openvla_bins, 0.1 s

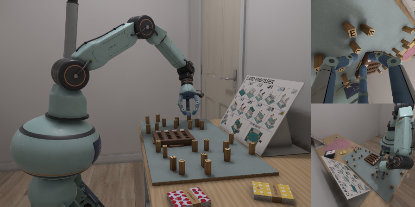R 165 47 1220, 2 92 -40, -6 -40 -91, 28, tips 0 -22 147, 19 11 147, -19 11 147. Base. Camera 364, -3 -98 -18

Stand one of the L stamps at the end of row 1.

129 128 128 131 126 130 43 128 130 127 126 126 127 131 126 127 128 128 128
